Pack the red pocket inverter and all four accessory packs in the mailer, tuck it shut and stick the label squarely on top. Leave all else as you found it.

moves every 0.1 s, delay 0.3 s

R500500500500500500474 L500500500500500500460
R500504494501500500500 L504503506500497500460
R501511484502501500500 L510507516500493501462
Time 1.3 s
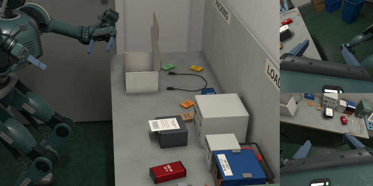C530 R411669594578563499530461413110e307676579 L451701699474553419418532547110e426717787

R502519473504502499500 L518511526501488502500
R503526463505502499500 L524515535501483502500
R503530457506503499500 L527518540501481502500
R503532455506504499500 L528518542501481503500
R503532455507504499500 L528518542500481503500
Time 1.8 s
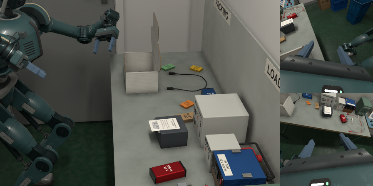C530 R412677583578562501528466410084e303677582 L458706709487554417411530533070e420719796

R503531455507503499500e503508497 L528518542500480503500
R503531455507503499500e509509493 L528518542500480503500
R504532455507504500500e511507491 L528518543500480503500
R504532455507504500500e513504490 L528518543500481503500
R504531455507504500500e517506489 L528518543500481503500e491498508
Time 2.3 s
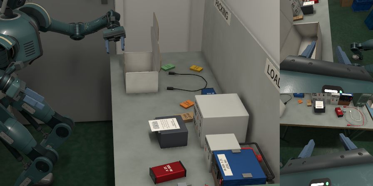C530 R414693559580560505522478405084e303681582 L473715732515554417403525499068e407719810

R503531455507504500500 L528518542500480503500e485500510
R504531455507503500500 L528519543499480502500
R504531456506503500500 L528518544499480502500
R504530456506503499500 L528518543499480502500
R503526462505503499500 L524515537499483502500
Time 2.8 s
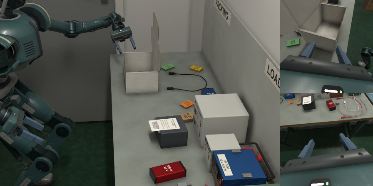C530 R416710534580559508516491402084e313684576 L488725755540555427409520464068e398719817

R502520471504502500500 L519512529500487502500
R501512483 L512507517500492501500
L504503507
R500500498
hold
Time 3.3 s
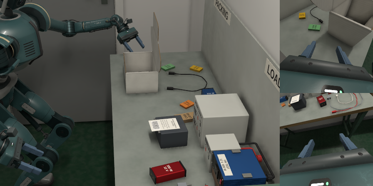C530 R418722517581557511513500401084e327685570 L499732772557555439421516441068e396719818

R500500500
B504500502
B513499506
B526499513
B539499519
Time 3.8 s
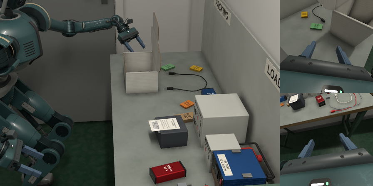C530 R418722517581558510513500401084e327685570 L499732773557555439421516440068e396719818

B550499524
B558499528
B562499531
B563499531
B562499530
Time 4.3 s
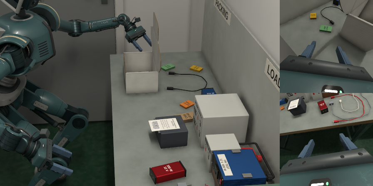C530 R454722520580557516520500402084e359685566 L515731781562555444426516435068e409719819

B558499528
B551499525
B541499521
B529499515
B516500508
